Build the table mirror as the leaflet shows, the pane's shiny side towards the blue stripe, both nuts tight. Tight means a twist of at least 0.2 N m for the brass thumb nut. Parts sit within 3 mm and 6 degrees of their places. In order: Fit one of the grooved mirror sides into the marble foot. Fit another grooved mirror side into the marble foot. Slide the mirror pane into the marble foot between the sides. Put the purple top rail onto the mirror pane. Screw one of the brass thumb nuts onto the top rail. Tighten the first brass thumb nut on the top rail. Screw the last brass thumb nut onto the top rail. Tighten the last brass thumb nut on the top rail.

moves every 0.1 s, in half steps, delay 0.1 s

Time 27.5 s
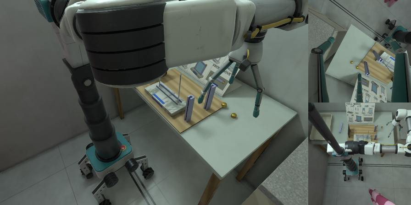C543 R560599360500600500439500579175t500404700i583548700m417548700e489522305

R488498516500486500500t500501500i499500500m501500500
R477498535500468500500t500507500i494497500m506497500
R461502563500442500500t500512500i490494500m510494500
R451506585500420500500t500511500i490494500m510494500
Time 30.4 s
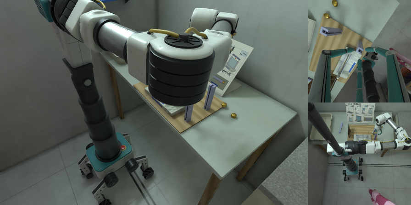C543 R538623398500600500418500443044t500472699i524514700m475514700e508540315

R496562502
R499578502t500502500i497498500m503498500
R497582501t500505500i495497500m505497500
R496574500i495497500m505497500
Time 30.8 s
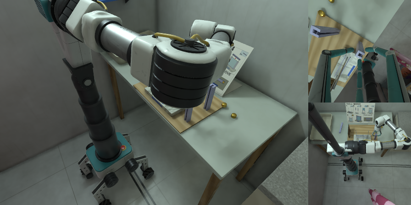C543 R538636398499600500418499443038t500474699i522512700m478513700e510543317

R496550500t500505500i495497500m505497500
R497526501t500505500i495497500m505497500
Rt500505500i495497500m505497500
Rt500505500i499500499m501500499
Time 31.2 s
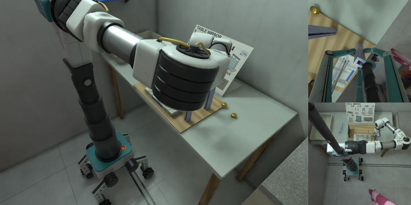C543 R538643398499600500418499443026t500481699i517509700m483509700e510545317

Rt500505500m501500499
Rt500501500i495498499m504498499
Rt500503498i489494497m511494497
R497494501t500506498i486492496m514492496
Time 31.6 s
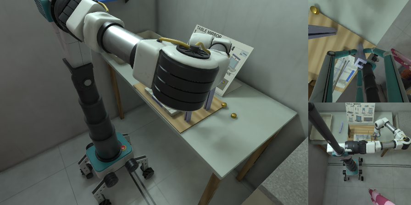C543 R538643398500600500418499443023t500483699i516508700m484508699e511545317

R497480501t500507498i487494496m513495496
R497458501
R496436502500508500500t500506498
R494418506500522500500i487495496
